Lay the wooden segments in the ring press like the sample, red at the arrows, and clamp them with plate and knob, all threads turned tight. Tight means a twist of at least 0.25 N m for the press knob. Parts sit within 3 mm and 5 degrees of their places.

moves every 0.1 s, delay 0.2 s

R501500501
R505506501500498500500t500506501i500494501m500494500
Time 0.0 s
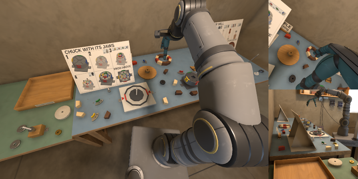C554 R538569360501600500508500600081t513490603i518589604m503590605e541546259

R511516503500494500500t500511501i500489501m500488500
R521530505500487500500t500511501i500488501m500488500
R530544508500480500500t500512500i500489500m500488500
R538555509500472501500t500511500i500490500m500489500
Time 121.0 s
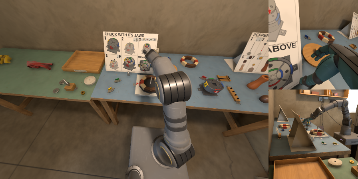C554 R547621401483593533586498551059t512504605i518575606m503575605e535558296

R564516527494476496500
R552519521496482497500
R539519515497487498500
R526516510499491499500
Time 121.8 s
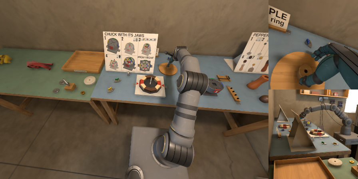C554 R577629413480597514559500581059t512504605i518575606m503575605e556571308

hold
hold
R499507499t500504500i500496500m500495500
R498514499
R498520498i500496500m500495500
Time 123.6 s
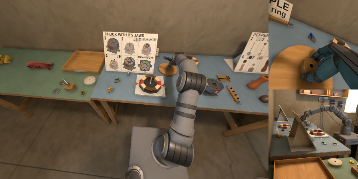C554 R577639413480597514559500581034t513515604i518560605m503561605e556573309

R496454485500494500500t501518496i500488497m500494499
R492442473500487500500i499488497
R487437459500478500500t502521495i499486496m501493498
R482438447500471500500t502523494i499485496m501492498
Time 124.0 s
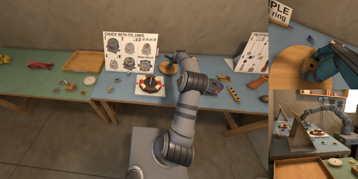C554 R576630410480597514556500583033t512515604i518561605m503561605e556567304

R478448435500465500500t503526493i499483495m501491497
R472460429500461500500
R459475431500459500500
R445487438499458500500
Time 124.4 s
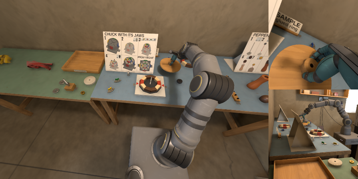C554 R571613394477597508530500595033t512515604i518560605m504561605e559555287

R433495449499460500500
R428498458499463501500
R432500467499469501500
R439502473499475501500
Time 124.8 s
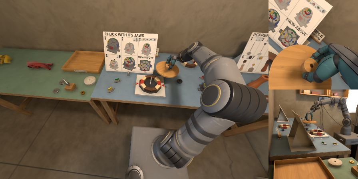C554 R554608375477597497487500599033t512515604i518560605m504561605e553549275

R452505480500482501500
R464506485500487501500
R479505491
R489502495
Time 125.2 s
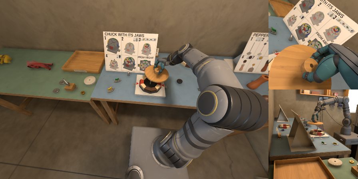C554 R536609367478597491462500592033t512515604i518560605m504561605e549547272

hold
hold
hold
hold
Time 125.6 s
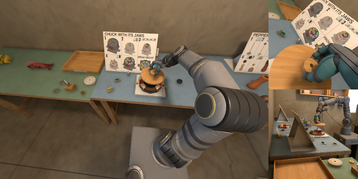C554 R532610365478597490458500591033t512515604i518560605m504561605e548547271

hold
R501502501500500499500
R500504501500500498500
R499506502500500497500
R499506501500500497500
R500506501
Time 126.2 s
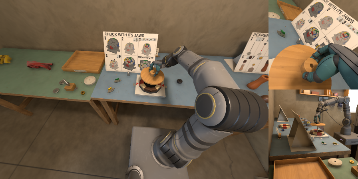C554 R532611365479597490458500591033t512515604i518560605m504561605e548547272

R500505501
R501505501
R501505500
R501505500
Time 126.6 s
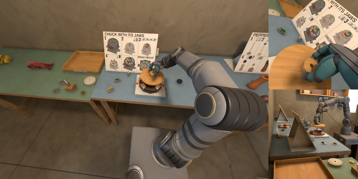C554 R531613365481598490458501591033t512515604i518560605m504561605e548547272

R501504500
R500503500
hold
hold
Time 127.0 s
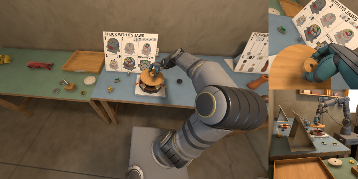C554 R531615365481598490458501591033t512515604i518560605m504561605e549548272

Rt504526492m500491497
hold
hold
R501503500
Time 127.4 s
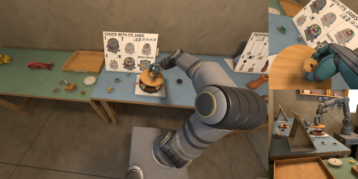C554 R531615365481598490458501591032t513516604i518560605m503561605e549548272

R501508500
R501515500
R501520501
R501522501
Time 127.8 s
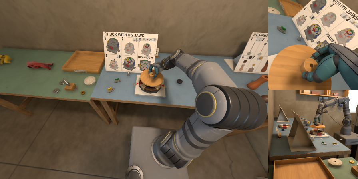C554 R531616365481598490458501591032t514516604i518560605m503561605e549548273

R500522500
R500518500
R500515500
R500511500t501525493
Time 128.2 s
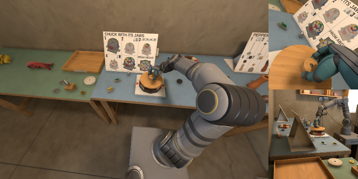C554 R531623365481598490458501591032t514516604i518560605m503561605e551549275

R501508500
hold
hold
hold
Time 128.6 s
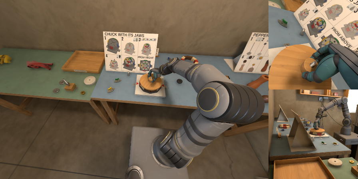C554 R531627365481598490458501591032t513516604i518560605m503561605e552549276

hold
Rt501513497i499492498m500495498
Rt500501500i500499500m500499500
Rt500499500i500501500m500501500
Rt500499500i500501500m500502500
Rt500499500i500502500m500502500
Rt500498500i500502500m500503500
Rt500492500i500509500m500508500
Rt500489500i500513500m500513500
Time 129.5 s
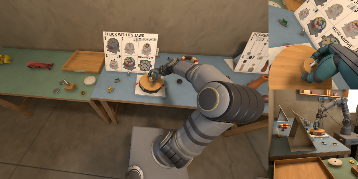C554 R531627365481598490458501591038t513513604i518563605m503563605e552549276

hold
hold
Rm501502500
hold
